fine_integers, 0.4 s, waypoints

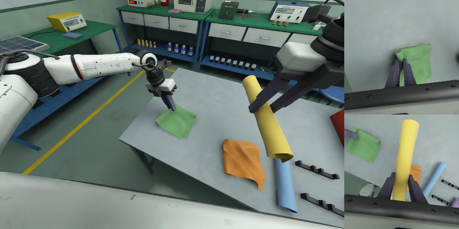R 397 -217 1041, 7 7 -99, -1 -100 -7, 38. L 533 66 850, 2 -34 -94, -37 -87 31, 11. Base. Head 8 52. Camera 144 11 1294, 61 9 -79, 14 -99 0
39736,-21733,104107,-30704,192,-1112,3773,53256,6622,85023,27494,-5257,1177,1074,0,0,0,1406,9065

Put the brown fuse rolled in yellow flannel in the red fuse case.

39736,-21733,104307,-30745,284,-1111,2792,53058,6594,85623,27460,-5251,1209,756,6,-7,-3,1318,9070
